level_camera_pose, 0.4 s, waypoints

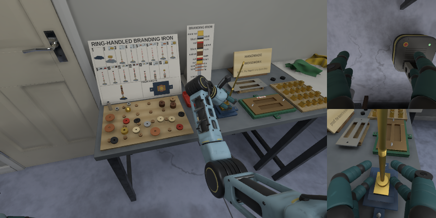R 297 450 508, 78 55 30, 35 1 -94, 33, tips 19 -25 131, 19 24 131, -19 24 133, -19 -23 133. L -401 514 36, 0 100 0, 98 0 21, 112, tips 19 66 131, 19 -66 131, -19 -66 131, -19 66 131. Base. Head -12 45. Camera 1302, 0 71 71, 100 0 0
R574612377578555530535501406033t500500500i500500500m500500500r500500500 L400629259500600500598500521112t500500500i500500500m500500500r500500500 B500500500 E500500

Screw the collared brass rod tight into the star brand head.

R574612377518554582598501479033i500501500m500501498r500497499 L400628259500600500598500521112
